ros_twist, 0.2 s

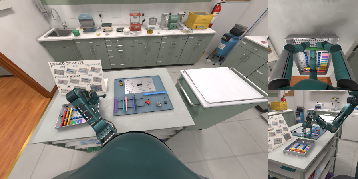R 429 312 75, -2 6 -100, -95 30 4, 20, tips 0 -20 153, 17 10 152, -14 8 153. Base. Camera 106 3 693, 63 2 -78, 3 -100 0

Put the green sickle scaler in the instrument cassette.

twist: {linear: {x: -0.070, y: 0.276, z: 0.001}, angular: {x: 0.01, y: 0.00, z: 0.04}}
gripper: {position: 0.019}
thumb: {thumb_x: 0.000, thumb_y: 0.000, thumb_z: 0.000}
index: {index_x: 0.000, index_y: 0.000, index_z: 0.000}
middle: {middle_x: 0.000, middle_y: 0.000, middle_z: 0.000}
cmd_vel: {linear: {x: 0.000, y: 0.000}, angular: {z: 0.00}}
